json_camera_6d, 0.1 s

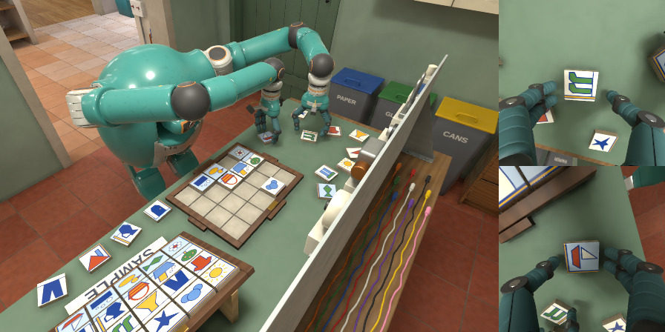R 65 -117 1037, -2 73 68, -47 -61 64, 66, tips 0 -42 146, 12 41 147, -12 41 147. L 216 -133 1044, -1 74 68, -96 -20 20, 73, tips 0 46 146, 12 -45 147, -12 -45 147. Base. Camera 657, 2 -73 -68
{"right": {"position": [0.065, -0.117, 1.037], "rotation": [-0.881, 0.310, -0.357, -0.472, -0.610, 0.636], "gripper": 0.066, "thumb": [0.000, -0.042, 0.146], "index": [0.012, 0.041, 0.147], "middle": [-0.012, 0.041, 0.147]}, "left": {"position": [0.216, -0.133, 1.044], "rotation": [-0.284, 0.647, -0.707, -0.959, -0.201, 0.201], "gripper": 0.073, "thumb": [0.000, 0.046, 0.146], "index": [0.012, -0.045, 0.147], "middle": [-0.012, -0.045, 0.147]}, "base": [0.000, 0.000, 0.000]}

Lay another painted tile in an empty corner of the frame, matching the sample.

{"right": {"position": [0.065, -0.110, 1.042], "rotation": [-0.881, 0.310, -0.357, -0.472, -0.610, 0.636], "gripper": 0.058, "thumb": [0.000, -0.037, 0.146], "index": [0.012, 0.036, 0.147], "middle": [-0.012, 0.036, 0.147]}, "left": {"position": [0.216, -0.133, 1.044], "rotation": [-0.284, 0.647, -0.707, -0.959, -0.201, 0.201], "gripper": 0.074, "thumb": [0.000, 0.046, 0.146], "index": [0.012, -0.045, 0.147], "middle": [-0.012, -0.045, 0.147]}, "base": [0.000, 0.000, 0.000]}
